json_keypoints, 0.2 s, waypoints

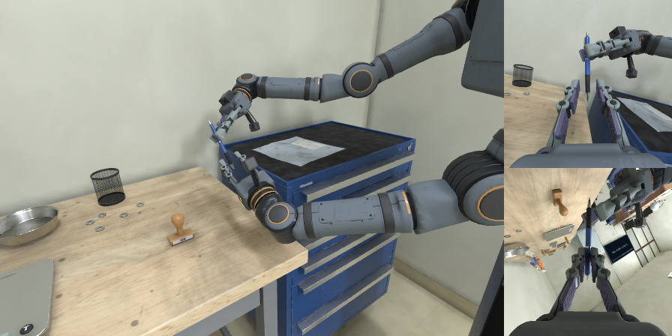R 691 -13 232, 15 90 -42, -82 35 46, 8. L 649 19 169, 65 -72 24, -75 -58 31, 30. Camera 447 629 416, 22 -90 -38, -97 -22 -5
{"right": {"points": [673.1, -120.7, 282.0, 702.4, -18.1, 225.4, 679.1, -8.2, 238.5]}, "left": {"points": [570.5, 105.8, 139.6, 629.7, 5.0, 176.3, 667.5, 34.0, 160.8]}}

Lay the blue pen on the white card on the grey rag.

{"right": {"points": [672.8, -120.6, 282.3, 698.8, -16.6, 227.6, 682.3, -9.5, 236.8]}, "left": {"points": [552.0, 132.8, 131.8, 611.6, 31.8, 167.6, 649.3, 61.2, 152.4]}}
